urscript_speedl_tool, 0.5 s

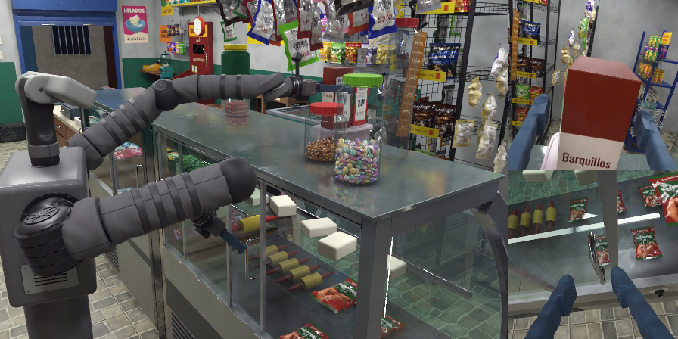R -57 633 1262, 53 73 43, 58 5 -81, 44. L 271 175 1499, 86 5 51, 51 0 -86, 104. Camera 1596, 0 30 96, 100 0 0

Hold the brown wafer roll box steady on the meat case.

speedl(in_tool([-0.002, 0.001, 0.006, -0.07, -0.02, 0.02]), a=5) # right
rq_move(165) # right
speedl(in_tool([0.000, 0.000, 0.009, -0.03, -0.01, -0.01]), a=5) # left
rq_move(41) # left
